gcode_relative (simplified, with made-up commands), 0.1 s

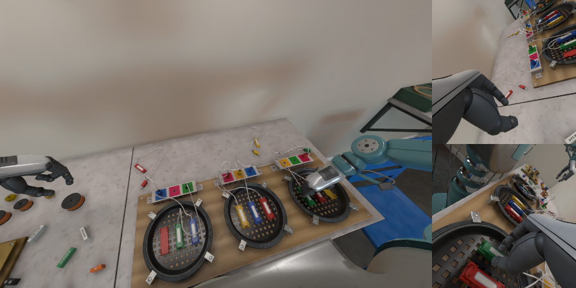R 277 -392 26, 0 -1 -100, 4 100 -1, 5, tips 16 33 124, 16 60 126, 7 45 62. L 438 329 169, 0 0 -100, -50 86 0, 14, tips 15 -26 124, 15 -67 126, 6 -44 74. Base. Head -16 48. Camera 162 -22 524, 64 -18 -74, -27 -96 0

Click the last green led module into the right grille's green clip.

T1 G91 G1 X0.3 Y0.4 Z-1.4 A0.0 B0.0 C0.0 S0.0
T2 G91 G1 X0.0 Y0.0 Z0.0 A0.0 B0.0 C0.0 S13.4
